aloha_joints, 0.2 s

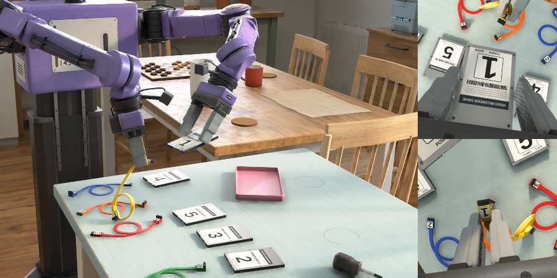R joints 108 10 54 61 109 76 -58, 624 -43 117, 4 19 -98, 96 -27 -1, 13. L joints 100 35 74 74 -33 -69 144, 625 96 158, 10 -57 -82, -99 -14 -3, 69. Torso joints 713. Camera 1819 -541 598, -83 47 -32, 49 87 2
[1.750, 0.617, 1.290, 1.292, -0.571, -1.196, 2.511, 0.73, 1.893, 0.171, 0.946, 1.060, 1.911, 1.322, -1.017, 0.14, 0.713]

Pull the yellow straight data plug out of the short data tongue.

[1.796, 0.798, 1.221, 1.460, -0.674, -1.019, 2.602, 0.63, 1.854, 0.023, 0.897, 0.945, 1.881, 1.378, -0.894, 0.00, 0.713]
